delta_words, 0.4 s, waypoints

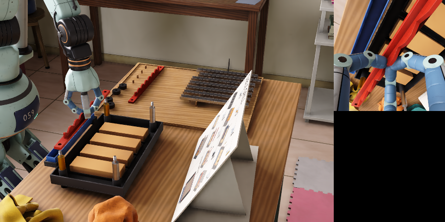R -232 668 1183, 3 100 -2, 96 -3 -28, 1, tips 0 -11 132, 6 5 131, -4 5 131. Base. Camera 1585, 0 48 87, 100 1 0

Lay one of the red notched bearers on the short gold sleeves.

R left 2 down 18 away 1 tipaway 0 open 11t500518485i479487477m521485475
